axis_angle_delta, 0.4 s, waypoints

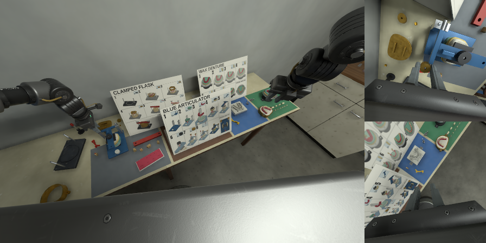R 464 -435 341, 32 -14 -94, -40 -91 0, 26. L 528 450 116, 0 0 -100, -91 -41 0, 26. Base. Camera 121 -7 722, 56 -5 -83, -9 -100 0

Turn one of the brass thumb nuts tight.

right position: 0.1 0.0 0.1
left position: 0.0 0.0 -0.1; rotation: 0.00 0.00 -1.00 40.1; gripper: 4.1
